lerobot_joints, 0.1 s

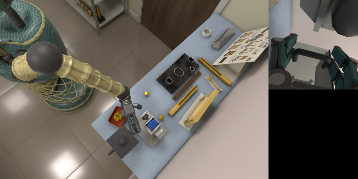R joints 146 12 -1 116 -121 -82 -119, 755 -511 140, 40 -91 -1, -1 -1 100, 77. Torso joints 451. Base. Camera 705 -609 1091, 2 33 -94, 99 9 5
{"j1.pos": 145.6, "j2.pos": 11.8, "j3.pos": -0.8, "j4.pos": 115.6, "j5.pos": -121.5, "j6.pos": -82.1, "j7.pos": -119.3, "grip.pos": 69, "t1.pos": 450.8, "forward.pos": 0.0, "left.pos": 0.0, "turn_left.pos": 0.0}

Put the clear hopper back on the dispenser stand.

{"j1.pos": 147.6, "j2.pos": 11.6, "j3.pos": -0.9, "j4.pos": 115.4, "j5.pos": -121.1, "j6.pos": -81.6, "j7.pos": -121.9, "grip.pos": 56, "t1.pos": 451.7, "forward.pos": 0.3, "left.pos": 0.0, "turn_left.pos": 0.0}
